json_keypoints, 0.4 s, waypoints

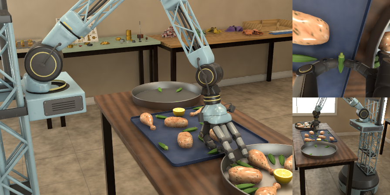R 583 -365 12, 2 -19 -98, 10 -98 19, 12, tips 0 -19 157, 30 111 167, 0 16 160, -30 114 165. Base. Camera -92 -1344 604, 36 88 -31, 92 -39 -3
{"arm": {"points": [580.0, -342.8, 129.4, 581.0, -349.7, 8.6, 584.3, -380.8, 14.5], "thumb": [0.0, -19.2, 157.3], "index": [30.3, 111.3, 167.2], "middle": [0.0, 16.0, 159.6], "ring": [-30.3, 114.0, 165.3]}, "base": [0.0, 0.0, 0.000]}

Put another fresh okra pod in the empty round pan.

{"arm": {"points": [579.6, -338.4, 155.1, 581.5, -347.0, 34.6, 584.8, -374.7, 40.0], "thumb": [0.0, -18.3, 156.8], "index": [30.3, 110.8, 167.3], "middle": [0.0, 13.3, 158.5], "ring": [-30.3, 111.4, 166.8]}, "base": [-0.1, 0.0, 0.000]}
